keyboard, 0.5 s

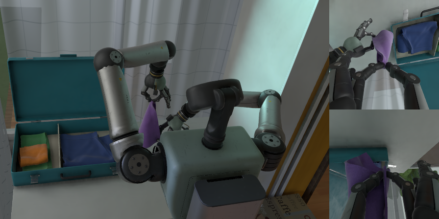R 116 1117 1277, -62 75 -22, 34 0 -94, 0, tips 0 -9 146, 23 81 144, 0 7 147, -23 78 145. L 60 902 1289, -2 99 13, -100 -2 4, 0, tips 0 11 143, 23 -77 145, 0 -7 144, -23 -78 145. Base. Camera 1320, 8 59 80, 99 -13 0

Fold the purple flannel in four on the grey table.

R> d11 r2 w7 i2 l2 L> a1 f3 w3 q10 l3 x1
